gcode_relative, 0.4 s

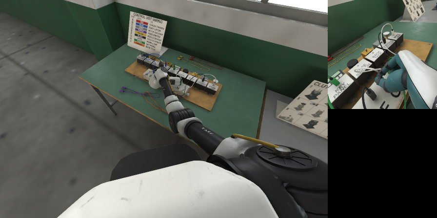R 653 -240 95, 67 -34 -66, -41 -91 6, 0, tips 19 39 124, 18 51 125, 6 45 63, -10 41 56, -22 41 51. Base. Head -12 57. Camera 71 -16 688, 50 -11 -86, -21 -98 1

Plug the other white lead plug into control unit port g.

G91 G1 X0.3 Y-0.4 Z-7.4
M100 (thumb) 0.2 1.5 -0.7
M100 (index) 0.5 -1.8 -0.9
M100 (ring) 0.6 1.1 -0.3
